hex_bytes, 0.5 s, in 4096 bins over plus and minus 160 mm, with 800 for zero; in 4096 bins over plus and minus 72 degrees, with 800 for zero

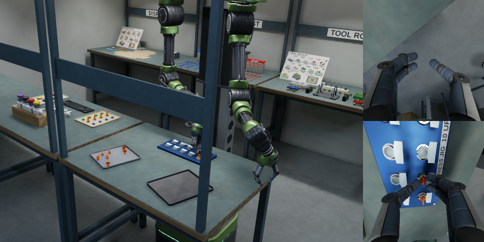R 123 858 1772, 6 99 9, 53 -11 84, 11, tips 0 -15 146, 12 14 147, -12 13 147. L 406 815 1359, 0 100 0, 98 0 20, 24, tips 0 21 145, 12 -20 147, -12 -20 146. Base. Camera 1727, 2 37 93, 100 -4 0

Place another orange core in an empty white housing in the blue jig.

84680170B80A80083AE74800800800800800800800800800800800800800800800CF7800800800800800800800800800800800800
